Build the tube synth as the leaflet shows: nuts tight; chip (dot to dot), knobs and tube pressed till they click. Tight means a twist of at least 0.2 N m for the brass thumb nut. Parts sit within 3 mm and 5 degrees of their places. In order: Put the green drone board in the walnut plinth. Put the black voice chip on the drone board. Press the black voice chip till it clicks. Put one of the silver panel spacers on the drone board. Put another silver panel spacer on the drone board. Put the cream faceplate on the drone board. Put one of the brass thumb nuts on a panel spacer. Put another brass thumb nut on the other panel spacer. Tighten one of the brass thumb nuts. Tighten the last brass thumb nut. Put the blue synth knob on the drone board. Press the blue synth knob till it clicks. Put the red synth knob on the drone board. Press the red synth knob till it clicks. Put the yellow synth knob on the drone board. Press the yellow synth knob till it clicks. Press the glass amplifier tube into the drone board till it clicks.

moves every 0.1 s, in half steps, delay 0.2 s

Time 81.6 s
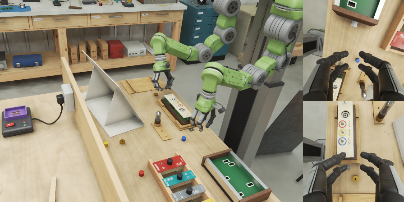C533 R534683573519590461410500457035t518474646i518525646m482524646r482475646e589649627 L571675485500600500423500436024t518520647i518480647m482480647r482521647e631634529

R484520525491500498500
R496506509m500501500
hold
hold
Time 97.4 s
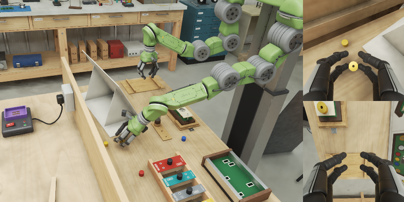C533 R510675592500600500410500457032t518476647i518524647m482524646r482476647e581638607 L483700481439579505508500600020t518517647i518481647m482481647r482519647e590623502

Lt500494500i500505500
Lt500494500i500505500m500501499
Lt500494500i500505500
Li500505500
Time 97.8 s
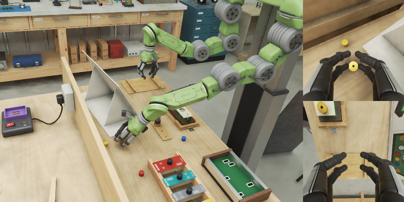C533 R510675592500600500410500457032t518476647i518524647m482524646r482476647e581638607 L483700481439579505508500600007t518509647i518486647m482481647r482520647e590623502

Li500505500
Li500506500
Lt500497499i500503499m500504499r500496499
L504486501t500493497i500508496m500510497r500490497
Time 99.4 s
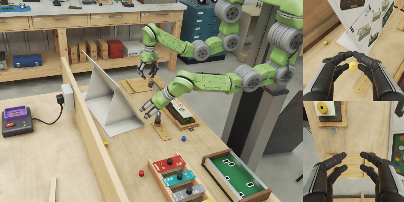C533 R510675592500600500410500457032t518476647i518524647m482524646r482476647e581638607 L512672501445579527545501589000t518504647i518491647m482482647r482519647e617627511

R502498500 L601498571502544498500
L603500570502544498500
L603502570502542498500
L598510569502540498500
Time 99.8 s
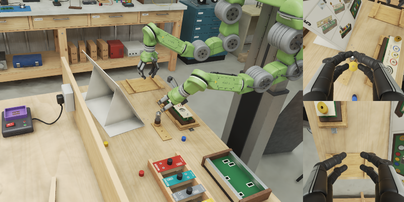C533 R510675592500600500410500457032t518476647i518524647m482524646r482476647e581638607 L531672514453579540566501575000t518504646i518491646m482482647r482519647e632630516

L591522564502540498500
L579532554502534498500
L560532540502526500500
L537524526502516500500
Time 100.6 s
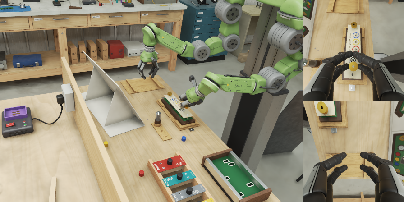C533 R510675592500600500410500457032t518476647i518524647m482524646r482476647e581638607 L560679534473579555590501543000t518504646i518491646m482482647r482518647e650633523

L511506484e500508500
L518514468
L514518469
L509518482
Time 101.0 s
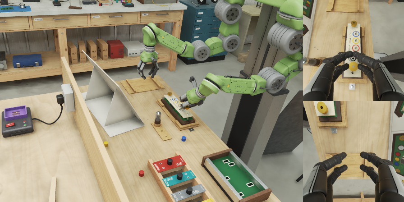C533 R510675592500600500410500457032t518476647i518524647m482524646r482476647e581638607 L561681532473579555590500543000t518504646i518491646m482482647r482518647e650633523

L505520493
L502520498
hold
L502502502
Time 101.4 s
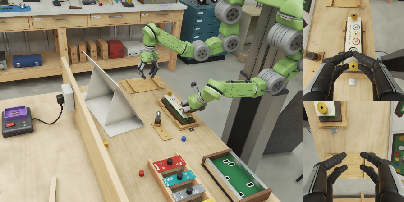C533 R510675592500600500410500457032t518476647i518524647m482524646r482476647e581638607 L562684528473579556590500543000t518504646i518491646m482482647r482518647e650635523

Lt500498499
hold
Li500503498
Lt500503500i500498500m500503499r500497499
Lt500513501i500489501m500498500r500502500
Lt500520501i500484501m500495500r500505500
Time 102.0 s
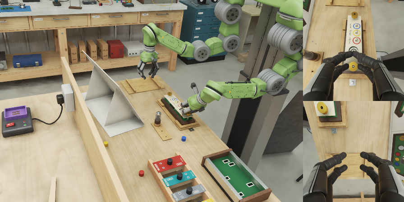C533 R510675592500600500410500457032t518476647i518524647m482524646r482476647e581638607 L562686528473579555590500543000t518505646i518491646m482482647r482518647e650636523

Lm500495500r500506500
Lm500496500
L502500500r500502500
hold
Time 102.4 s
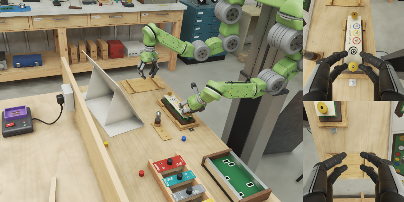C533 R510675592500600500410500457032t518476647i518524647m482524646r482476647e581638607 L562685528473579555590500543030t518524647i518477647m482477647r482523647e650636523

L502496500t500499500i500501500
L502476500i500501500
L502454502
L502444502
L502448502
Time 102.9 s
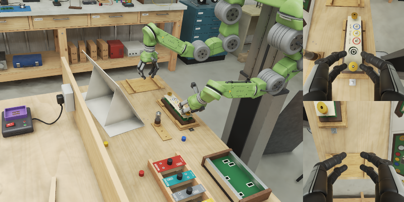C533 R510675592500600500410500457032t518476647i518524647m482524646r482476647e581638607 L562684528473579555590500543032t518524647i518476647m482476647r482524647e650635523

L502466500
Le487542494
Le489542494
Le489536496
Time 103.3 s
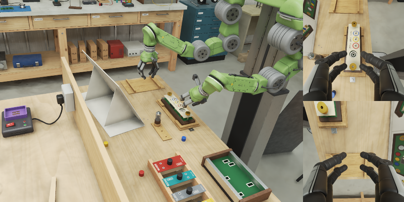C533 R510675592500600500410500457032t518476647i518524647m482524646r482476647e581638607 L562674528473579555590501543031t518524647i518476647m482476647r482524647e650633523

hold
hold
hold
B495492500
B488478500
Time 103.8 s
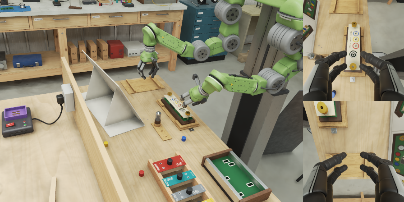C533 R510675592500600500410500457032t518476647i518524647m482524646r482476647e581638607 L562674528473579555590500543031t518524647i518476647m482476647r482524647e650634523

B481466501
B478462501
B480466500
B487477500
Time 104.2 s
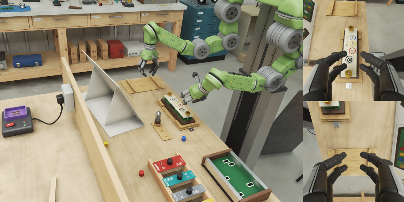C533 R511675601500600501410500457032t518476647i518524647m482524646r482476647e582638616 L563674538473579556590500543031t518524647i518476647m482476647r482524647e651634531

hold
hold
hold
hold
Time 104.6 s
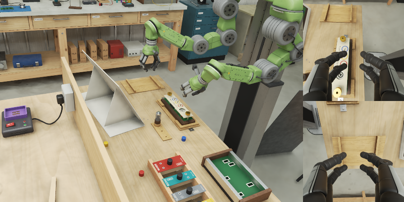C533 R512675614500600499410500457032t518476647i518524647m482524646r482476647e583638627 L564673551473579555590501543031t518524647i518476647m482476647r482524647e651634543

hold
hold
hold
hold
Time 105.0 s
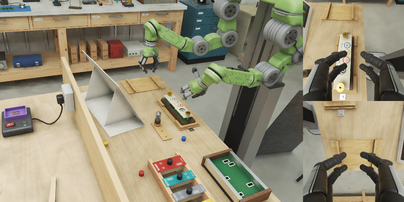C533 R512675610500600501410500457032t518476647i518524647m482524646r482476647e583638626 L564674547473579556590500543031t518524647i518476647m482476647r482524647e652634542

hold
hold
R506500491500478500500t500501500i500499500m500499500r500501500 L504502487493478493500t500499500i500501500m500501500r500499500e513514506
R514500489500452500500t500504499i500495499m500495499r500505499e516478499 L504506479483454487500e524530510
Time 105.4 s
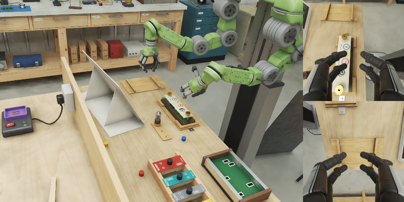C533 R512675612500600500410500457032t518476647i518524647m482524646r482476647e583638627 L564674548473579555590500543031t518524647i518476647m482476647r482524647e651634543

R521500482500426500500t500501500i500499500m500499500r500501500e522468498 L504510469477430478500e526542507
R524500475500406500500e522476496 L503512461474412470500m500501500e513528502
R525506469500394500500 L499516451475400462500e489510494
R522504467500390500500e512492498 L496516446480396457500e459494489
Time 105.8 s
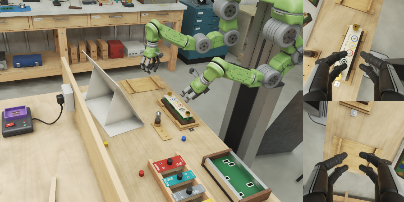C533 R514675608500600500433500425028t518478646i518522646m482522646r482478646e585634626 L564676542467588534568497573030t518523647i518477647m482476647r482523647e655639544

R522506467500390500500e515504495 L494516446488396456500e432490486
R523506469500388500500e516510497 L494518448494402456500e420486485
R525504469498388500500e507506497 L494512458499420464500e428480485
R527502469498388500500e511504496 L498506470501442473500e462488491
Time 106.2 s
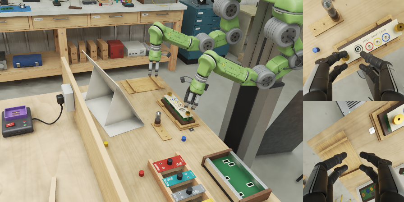C533 R519677601500600501507501400030t518477647i518523647m482523646r482477647e589633625 L563680530484599503500497600029t518523647i518477647m482477647r482523647e649640542

R527504470500388500500 L503502485499468486500
R527504470500388500500e511504496
R527502469500390500500e507510495 Le498492500
R525502469500390500500e507506495
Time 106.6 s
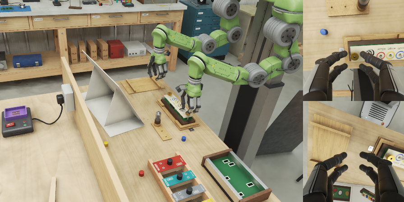C533 R524678595500600500577500437030t518477647i518523647m482523646r482477647e592634625 L563682525500600500465500593029t518523647i518477647m482477647r482523647e637637540

R525504469500388500500e509502494
R525506469500388500500e509504496
R525504469500388500500e507500497 Le500504500
R525502469498388500500e507502495
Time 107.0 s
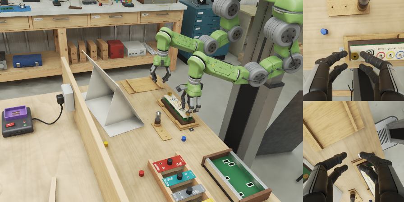C533 R529679588500600501599500512030t518477647i518523647m482523646r482477647e594635624 L563682525500600500465500594029t518523647i518477647m482477647r482523647e637636540

R527504469498388500500e507502495
R527504469500388500500e505504495
R525502469500390500500e505502493
R525504469500390500500e505502495
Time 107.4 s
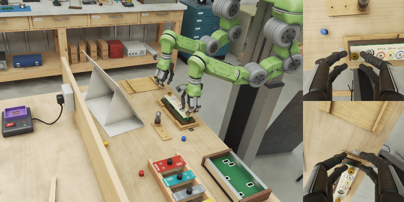C533 R533680581500600500560500580030t518477647i518523647m482523646r482477647e596636623 L563682525500600500465500594029t518523647i518477647m482477647r482523647e637636540

R525504469500388500500e505502493
R525504471500388500500e505500495
R523504471498392498500e503502493
R523504473498398498500e503500493
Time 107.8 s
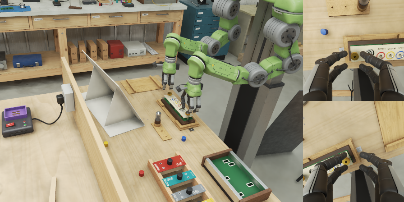C533 R538681575500600501483499599030t518477647i518523647m482523646r482477647e597636621 L563682525500600500465500594029t518523647i518477647m482477647r482523647e637636540

R518502478500418500500e503494495 Le500502500
R513500483500442500500
R509500492498468500500
hold
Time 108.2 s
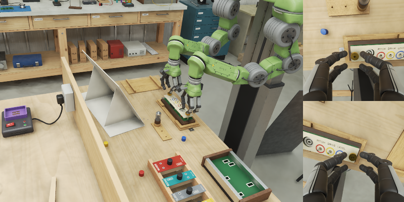C533 R542681569500600501426499567030t518477647i518523647m482523646r482477647e598635620 L563682525500600500465500594029t518523647i518477647m482477647r482523647e637636540

hold
hold
hold
hold
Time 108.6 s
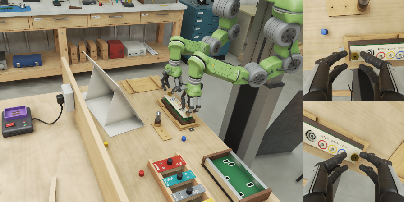C533 R543682569500600500420500560030t518477647i518523647m482523646r482477647e598635620 L563682525500600500465500594029t518523647i518477647m482477647r482523647e637637540

L500500502
hold
L500500502
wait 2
R500514502500488500500t500503500i500497500m500498500r500503500 L503512504500488500500t500497500i500503500m500503500r500497500
R501528504500476500500t500505500i500495500m500496500r500505500 L501524504500476500500t500495500i500505500m500505500r500495500
R501534504500472500500t500505500 L501532506500472500500t500494500i500505500m500505500r500495500
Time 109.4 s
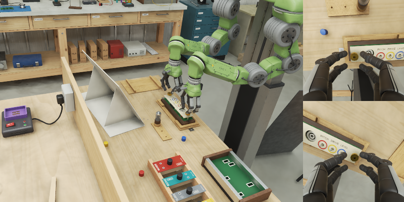C533 R543682569500600500420500560030t518477647i518523647m482523646r482477647e598635620 L563682525500600500465500594029t518523647i518477647m482477647r482523647e637637540

R499530504500474500500t500505500i500495500m500496500r500505500 L501528504500474500500i500505500m500505500r500495500
R501518504500482500500t500501500i500499500m500499500r500501500 L503518504500484500500t500493498i500510497m500510497r500490497
Rt500506498i500492497m500493498r500508497 L502506502t500499500i500502500m500502500r500498500
Rt500501500i500499500m500499500r500501500 L502500502500498502500
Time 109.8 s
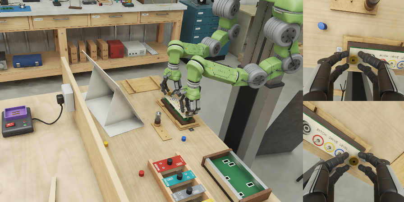C533 R542688569500600500411500545020t518483647i518518647m482519646r482482647e598637621 L563688526500600500449500586019t518517647i518482647m482482647r482518647e637638540

Rt500503499i500495499m500496499r500505499
Rt500507498i500491497m500491497r500509497 L502498502500500500500
Rt500498501i500501501m500500501r500499501
Rt500500501i500501501r500499501 Lt500497500i500503500m500503500r500497500
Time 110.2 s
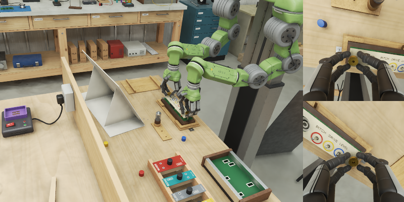C533 R543689570500600500409500542013t518486646i518515646m482516646r482485646e599637621 L563689526500600500446500584014t518516647i518485646m482485646r482516646e638639540

Rt500501502i500500503m500500503r500500503 Lt500495500i500505500m500505500r500495500
Ri500497501r500503501 Lt500495500
Rt500505500i500496500m500495500r500504500 Lt500495500i500505500m500505500r500495500
Rt500506500i500494500m500494500r500506500 Lt500495500i500505500m500505500r500495500
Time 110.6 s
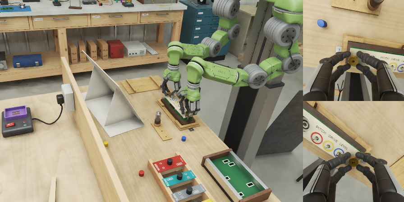C533 R542689569500600500409500542009t518487647i518513646m482514646r482487646e599637621 L563689526500600500446500584011t518513647i518486647m482486647r482514647e638638540

Rt500506500i500495500m500494500r500505500 Lt500495500i500505500m500505500r500495500
R500500502500508500500t500504500i500495500m500494500r500505500 L502498500500508500500t500495500i500505500m500505500r500495500
R500500502500548500500t500506497i500491496m500491496r500509496 L502498500500548500500t500493497i500510496m500509496r500491496
R500500500500592500500t500514492i500479488m500480488r500520488 L500500500500592500500t500482490i500525485m500524486r500476486
